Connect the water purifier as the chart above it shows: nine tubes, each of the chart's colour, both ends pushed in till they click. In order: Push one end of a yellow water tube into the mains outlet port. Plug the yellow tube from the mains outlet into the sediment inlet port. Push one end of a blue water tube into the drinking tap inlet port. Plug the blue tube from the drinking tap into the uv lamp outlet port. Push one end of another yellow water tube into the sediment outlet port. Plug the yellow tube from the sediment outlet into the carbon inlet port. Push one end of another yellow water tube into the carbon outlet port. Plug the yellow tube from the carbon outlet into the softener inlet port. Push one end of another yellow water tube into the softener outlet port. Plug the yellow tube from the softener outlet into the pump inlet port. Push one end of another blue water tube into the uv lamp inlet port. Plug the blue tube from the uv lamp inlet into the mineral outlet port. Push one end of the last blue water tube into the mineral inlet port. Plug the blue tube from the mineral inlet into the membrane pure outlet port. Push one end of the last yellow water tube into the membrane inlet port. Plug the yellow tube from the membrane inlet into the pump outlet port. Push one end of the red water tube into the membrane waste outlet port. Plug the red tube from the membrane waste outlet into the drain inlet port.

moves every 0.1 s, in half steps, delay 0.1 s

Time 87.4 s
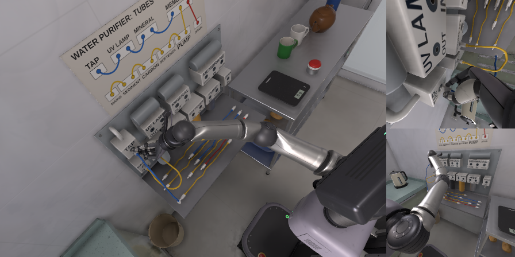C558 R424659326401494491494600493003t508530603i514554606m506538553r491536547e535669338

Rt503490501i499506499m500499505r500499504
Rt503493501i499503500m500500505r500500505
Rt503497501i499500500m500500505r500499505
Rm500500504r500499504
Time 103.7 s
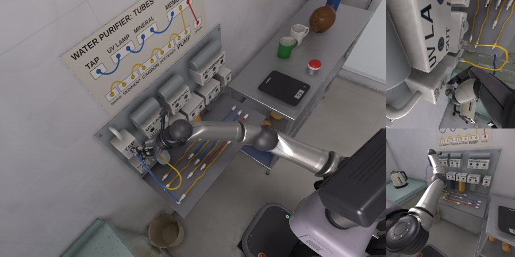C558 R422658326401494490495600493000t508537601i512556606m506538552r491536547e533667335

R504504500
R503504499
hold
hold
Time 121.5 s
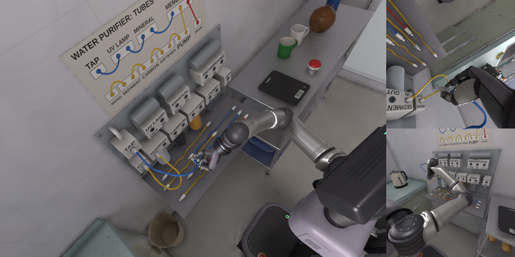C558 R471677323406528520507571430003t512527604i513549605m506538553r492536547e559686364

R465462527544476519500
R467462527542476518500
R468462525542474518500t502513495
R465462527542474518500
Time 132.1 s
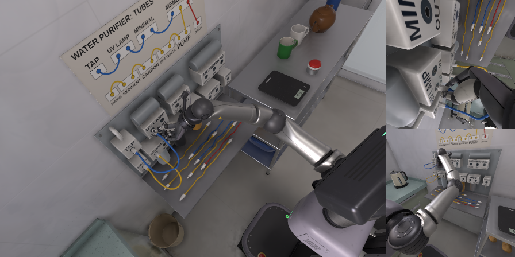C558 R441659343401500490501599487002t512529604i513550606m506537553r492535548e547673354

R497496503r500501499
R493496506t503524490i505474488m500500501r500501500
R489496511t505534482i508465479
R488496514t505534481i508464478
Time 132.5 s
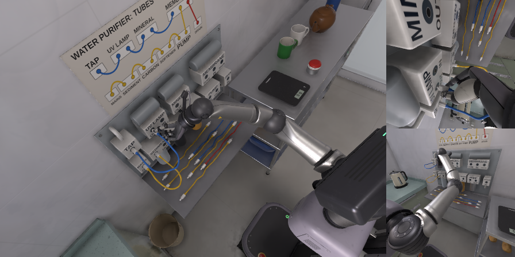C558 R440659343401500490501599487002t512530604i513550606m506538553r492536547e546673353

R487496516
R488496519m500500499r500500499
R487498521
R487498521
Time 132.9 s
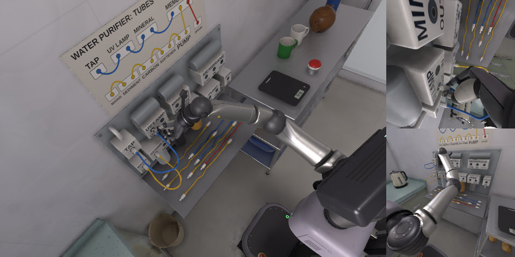C558 R439659344401500489501599487000t510533603i513551606m506538553r492536547e545672352

R489498521
R487498521
hold
R495498513
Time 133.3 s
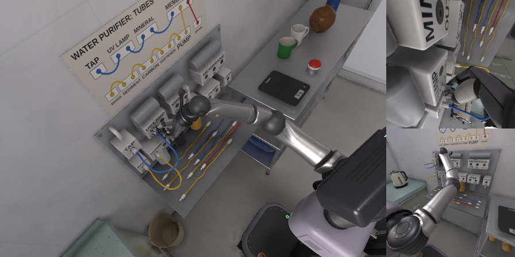C558 R438659345401500489501599487000t509533603i513552607m506538553r492536547e545672351

R498500506
R503502499
R506504496
R507504494
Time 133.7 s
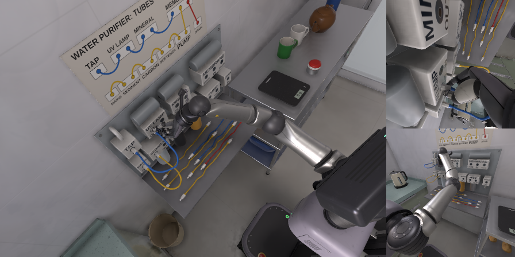C558 R439659344401500489501599487000t510533603i513552606m506538553r492536547e545672352

hold
R506502496
hold
hold
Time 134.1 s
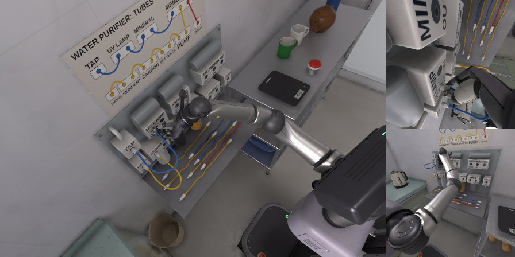C558 R439659344401499490500599488000t510532603i513551606m506537552r492536547e546672353

hold
R503500497t506528485i507465480m500500501r500500501
R502498496t504514494i504480491m500499504r500499504
Rt502497500i500498498m499499508
R508498497t502491501i500506499m499499505r500498506
R534498501t503490501i500506499r500499507
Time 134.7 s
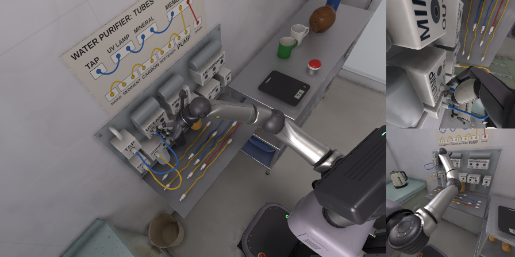C558 R439659344401499490501599488002t511529603i513552606m505536558r492535550e546672353

R567498506t502491501i500506499m500500502r500499507
R600500505502498501500t501497501i500502500r500500504
R621502496506496500500r500501500e586534564
R630508479513492501500t500501500m500500502r500500498
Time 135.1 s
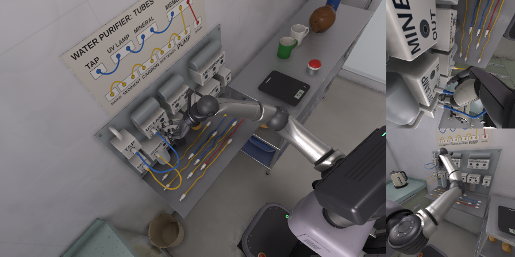C558 R449659345401499490500599488014t513521605i513558605m505536560r492534557e556676361

R632512460519486501500i500499500
R627520445527480503500t499501500e601510544
R619526433533476503500m500501501e596498534
R604530428540474504500e582500526
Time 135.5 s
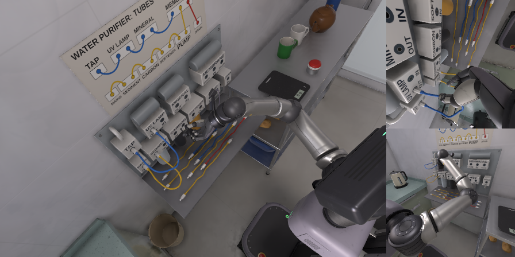C558 R470661339402499483499600499012t513522605i513557605m505536562r492534555e571679369

R588534430540472502500
R565538438542472503500
R547542446542470503500
R525546456542470504500
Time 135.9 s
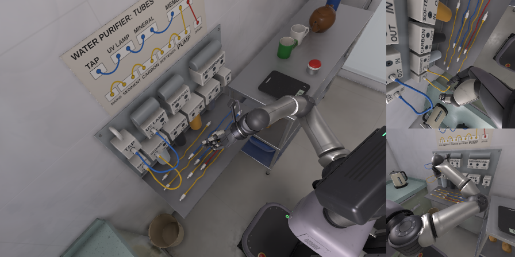C558 R485667329405502468495598521012t512522605i513557605m505537563r492533555e580680372

R507550464542470504500
R491554470542472504500
R482556475542472504500
R480556476542472504500
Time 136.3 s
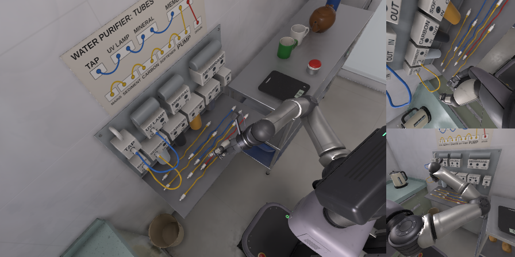C558 R486675323411509455487590542012t512522605i513557605m505537563r492533555e581682372

R477556477542472504500
R477556477542472504500
R477556477542474504500
R477556477542474504500
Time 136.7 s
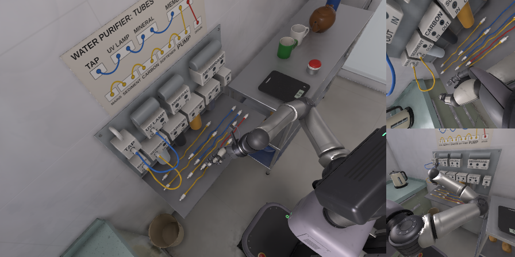C558 R483685319419518444477578559012t512522605i513557605m505537563r492533555e579684371

R478556476542474504500
R478556476542472504500
R478556476542472504500e475520492
R478556476542472504500e473518491
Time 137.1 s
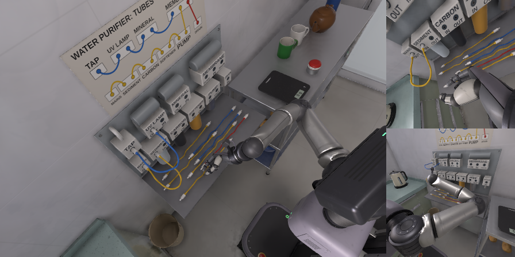C558 R480695315427530438465561571012t512522605i513557605m505537563r492533555e575686371

R478556476542472504500e473518491
R478556476543472505500e473514491
R478554476543474505500
R478554476542474504500
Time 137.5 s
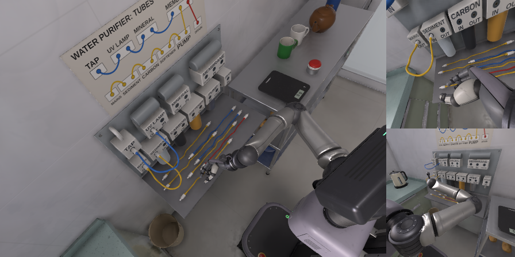C558 R476704311436543436452542577012t512522605i513557605m505537563r492533555e571689369

R478554476542474504500
R478556476542472504500
R478556476542472504500
R474560474542472504500
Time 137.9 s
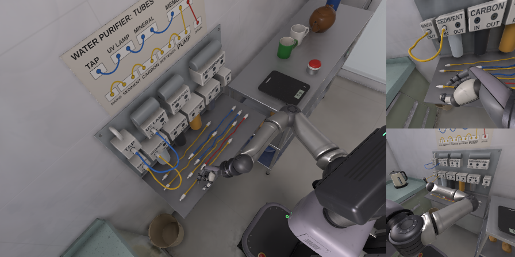C558 R473714308445556439439523576012t512522605i513557605m505537563r492533555e566690367

R465564475541474506500e462516482
R446570478537476505500e451524473
R430574481529480503500
R415574491519488501500
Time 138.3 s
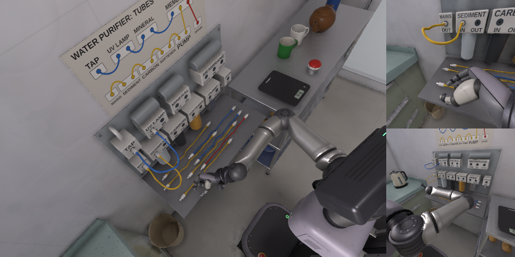C558 R467725304451568445428505569012t512522605i513557605m505537563r492533555e558693363

R413566496
R435544499
R465522501
hold
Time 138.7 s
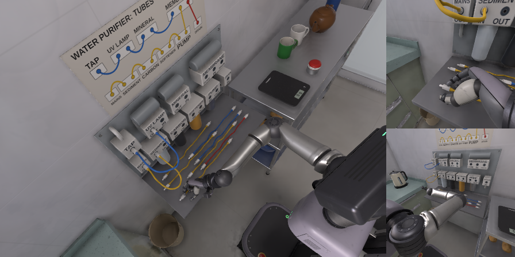C558 R454735303453571447425500566012t512522605i513557605m505537563r492533555e551696357

R498500499
hold
hold
R487510510
R478520521
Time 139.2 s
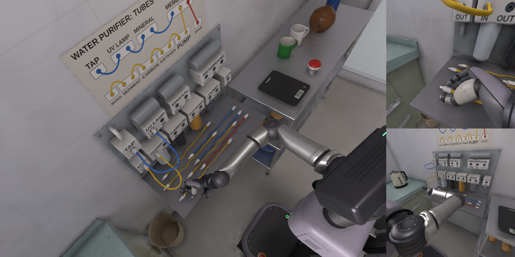C558 R453735304453571447425500566012t512522605i513557605m505537563r492533555e551696357

R478528521
R486528514
R496526505
R500522500
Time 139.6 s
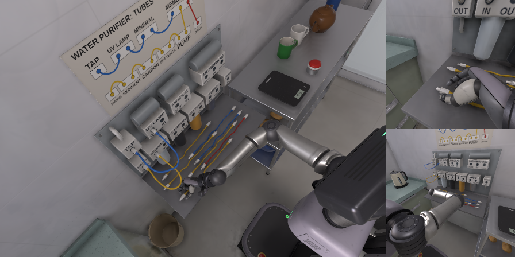C558 R450740307453571447425500566012t512522605i513557605m505537563r492533555e550698356

R501516498
hold
hold
R499504497
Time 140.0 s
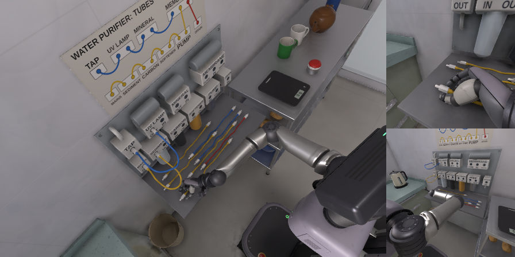C558 R450742307453570447425500566012t514523605i513557605m505537563r492533555e550699356

hold
Rt498499499i499499500
Rt499505499i500496500
Rt499505500
Rt499504500i500496500
Rt499503500i500495500
Rt499504500i500495500
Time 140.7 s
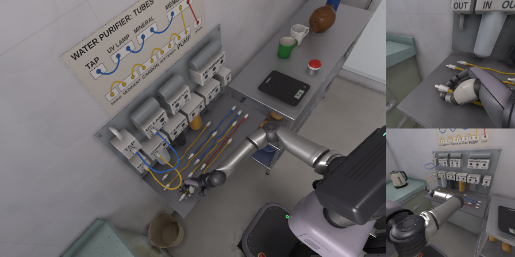C558 R450742307453570447425500567007t514526604i513554605m505537563r492533555e550699356

Rt499504500i500494500
Rt499504500i500493500
Rt499503499i500494498
Rt500509497i501490496m500500498r500501498
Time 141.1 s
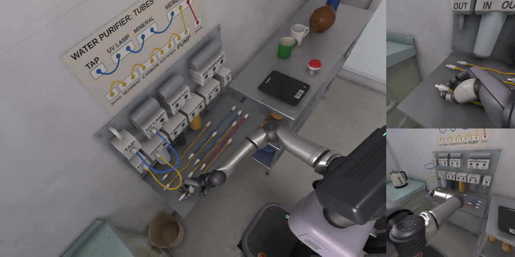C558 R450742307453570447425500567004t513528605i513551607m505537563r492533555e550699356

Rt501514494i503485493m500500497r500500497
Rt501515495
Ri502486495m500500497r500500498
Rm500500497r500500498
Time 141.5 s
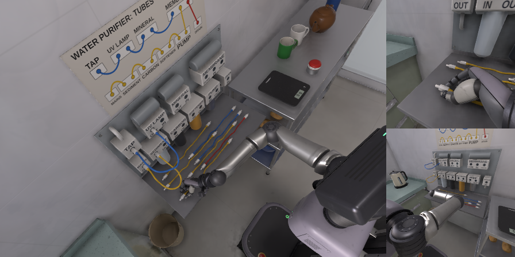C558 R450742307453570447425500567002t514529604i514550605m505537560r492534553e550699356

Rr500500498
Rm500500497r500500498
hold
R501502498m500500498r500501498
R501492498m500500498r500501498
R502480496499500502500e505498504
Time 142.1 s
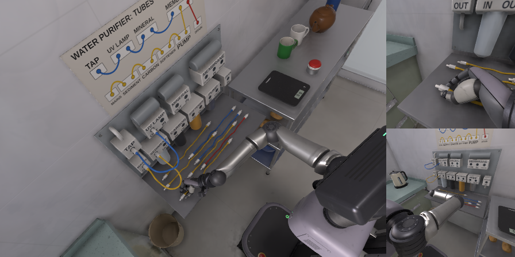C558 R450742307453570447425500566003t514529604i513550605m505537555r492534549e550699356

R509462495491498511500t500515495m500500498r500501498e517508511
R518446492483496521500t500511497i502490497
R531432489475494529500t500507498i501493498r500501499
R538420481471494533500r500500501
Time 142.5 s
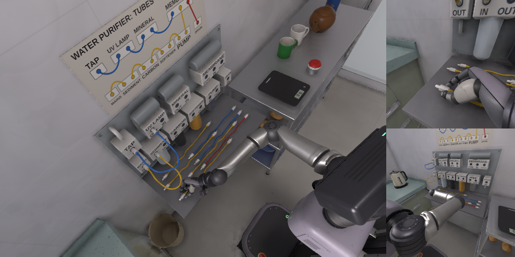C558 R452736306449564443425499566003t513529605i513551606m505537553r492536547e554700359

R545406475469494537500m500500501
R548396473470496540500t501509497i501490497e558546518
R548384474470498542500t501511496i502489496m500501500r500501500e552548511
R546376478471500542500t501512496i502488496r500501499e544548503
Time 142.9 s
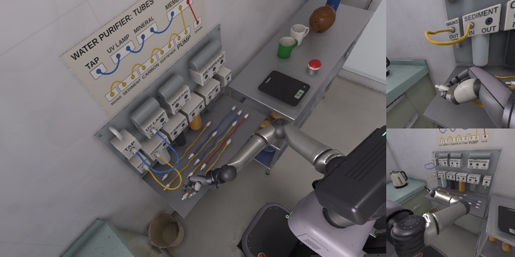C558 R458720302440542432423494564003t513528604i513551606m505537554r492536548e563706362

R541368485471502542500t501513495i502486495
R537364489471506542500t502515495i503485495m500500499
R532362496473508539500
R529362503472510536500e498518490
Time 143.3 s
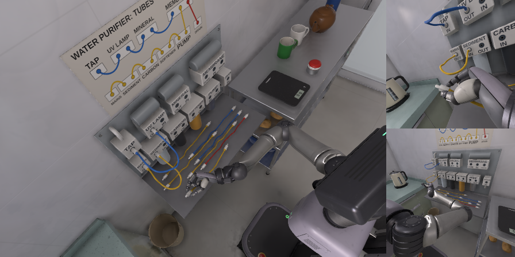C558 R465698300432516428427488567003t513529604i514550606m505538553r492536547e567712362

R527362509474510530500t502512496i501487495e492506494
R526364515474510526500t502514495i501486494e486496496
R526374520478508521500i501485494e488482504
R526388522482506516500e491474507
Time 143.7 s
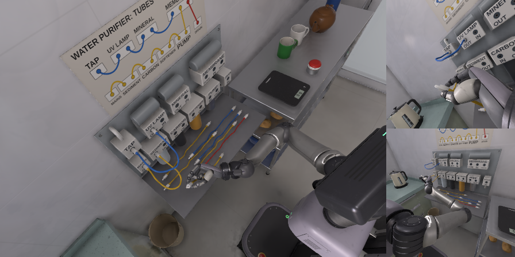C558 R469675302427494432433486573003t513529604i514550606m505538553r492536547e566711362

R527402524486506512500
R528410527490506509500
R529414529492506508500t502510497i501490497
R529420529492506508500t502506498i501494498
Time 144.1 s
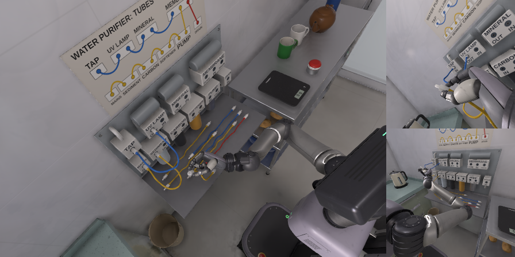C558 R473659307426484435436488576003t513529604i513550605m506538553r492536547e566705364

R522442520i501493498m500500501r500499501
Rt501507498
Rm500499502
hold
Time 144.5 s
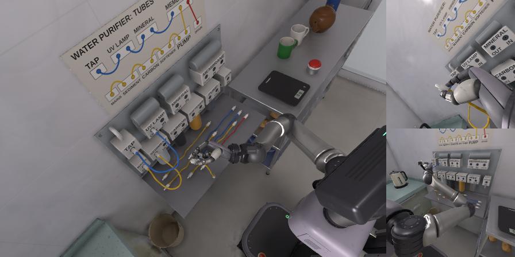C558 R477650310425480437438488578003t514528604i513551606m506538553r492536548e567701366

hold
hold
hold
R499500497
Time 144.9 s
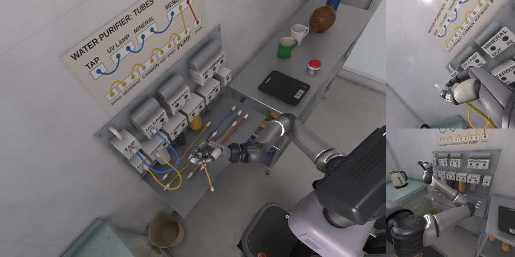C558 R477650310425480437438488578003t514528604i513551606m506537555r492535548e567701366

R496500498
hold
hold
hold
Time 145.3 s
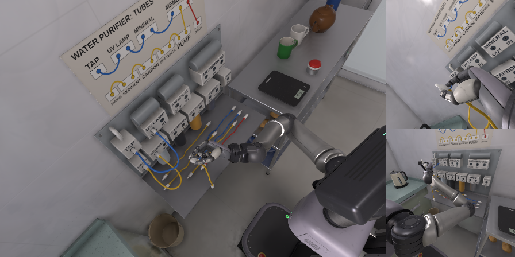C558 R476650310425480437438488578003t514528604i513551606m506537555r492535548e567701365

hold
hold
hold
hold
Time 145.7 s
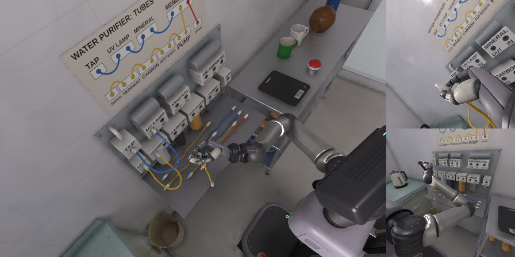C558 R476650310425480437438488578003t514528604i513551606m506537555r492535548e567701365

hold
hold
hold
hold
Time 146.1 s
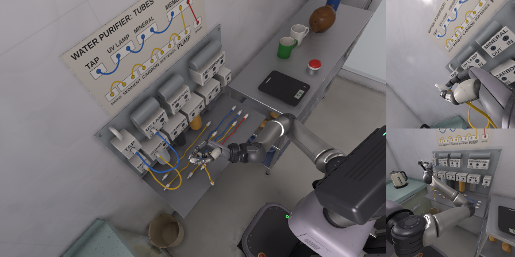C558 R476650310425480437438488578003t514528604i513551606m506537555r492535548e567701365

hold
hold
R503500497486502492500t499508498i501491497r500500501e490508494
R508500497473504487500t499509498i501490497m500501499r500501500
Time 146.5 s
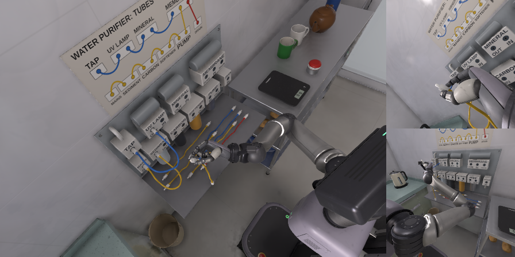C558 R476650310425480437438488578003t514528604i513551606m506537555r492535548e566701365

R510500496460506481500t500509497
R510500496456508480500t501510497r500500499
R511500494455508479500m500500499r500500499
R512502496456508480500e475484492
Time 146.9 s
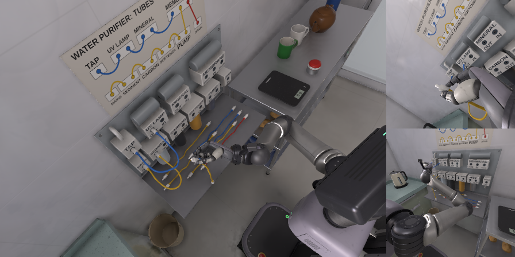C558 R478650310421475445441511580003t513529604i513551606m506538554r492536548e562702363

R512502496456508480500e478476495
R512504498456508480500e480476496
R509514499455508477500e481484494
R507526503455506477500e494484500
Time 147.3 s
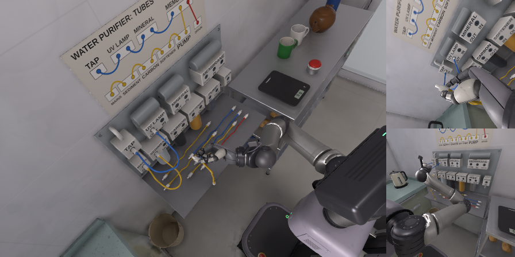C558 R480650311415472455447537576003t513529604i513551606m506538553r492536547e559699362

R503546508455506477500e504500502
R502562512456508480500
R499580517456508480500
R496594520456508480500
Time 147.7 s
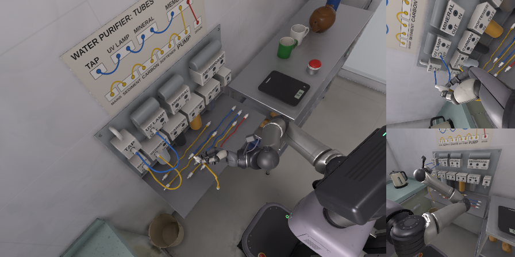C558 R480658313410473465456561565003t513529604i513551606m506538553r492536547e560701362

R494602524455508479500
R494604524455508479500e529570488
R490602524455506477500e534560492
R485598526457506478500e537538500
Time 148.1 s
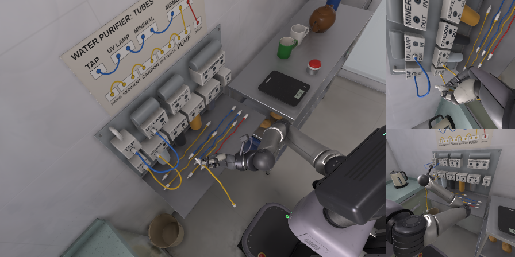C558 R479674317406476475467581549003t513529604i513551606m506538553r492536547e564711361

R472588530457506478500e528526501
R462578534456508480500e518518499
R448562537458508480500e504502502
R438550539462506482500e491490501
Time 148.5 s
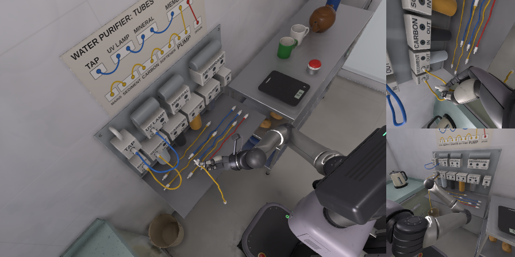C558 R474689322403483484479594528003t512529604i513551606m506538553r492536547e568715361

R431538541464506483500
R429532540466506483500t503511497i502488496e471480497
R428524542468506484500t503513496i502486495e468472498
R431518541469504485500t503511497i502488496
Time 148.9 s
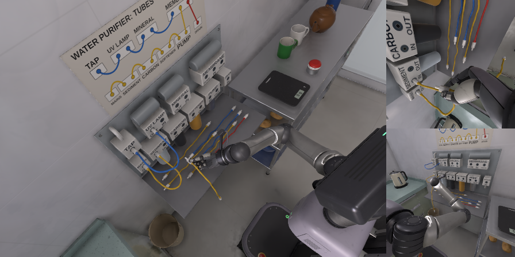C558 R463696329401490490489599509003t513529604i513551606m506538553r492536547e564712360

R441510538475504487500t503513496i502486495
R450502531480502490500t503515495i503484494
R460494529486502492500t503513496i503486495
R462488528489502495500t502508497i501490496e477472497
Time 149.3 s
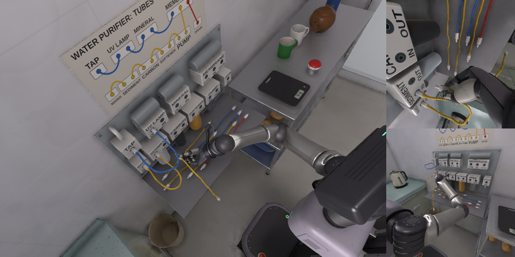C558 R453698336400496493496600495002t513529604i513551606m506538553r492536547e559708359

R466486529491502496500e481462503
R469484528493502497500
R477488519t502509497i501490497
hold
